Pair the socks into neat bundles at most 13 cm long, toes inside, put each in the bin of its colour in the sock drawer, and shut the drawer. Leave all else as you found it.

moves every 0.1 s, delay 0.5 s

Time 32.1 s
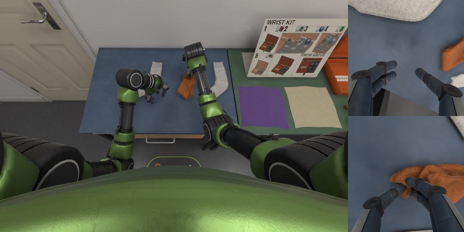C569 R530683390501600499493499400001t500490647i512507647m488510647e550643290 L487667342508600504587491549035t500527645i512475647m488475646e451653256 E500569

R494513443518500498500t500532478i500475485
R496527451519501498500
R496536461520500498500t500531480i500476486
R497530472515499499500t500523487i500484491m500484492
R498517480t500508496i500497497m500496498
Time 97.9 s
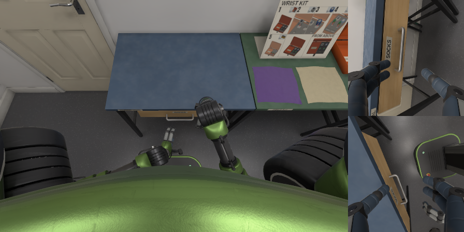C568 R540674317500600500478500403063t500459645i512540647m488540647e571651228 L504703303527555579499582443060t500539646i512462647m488462647e411644233 E500569

done
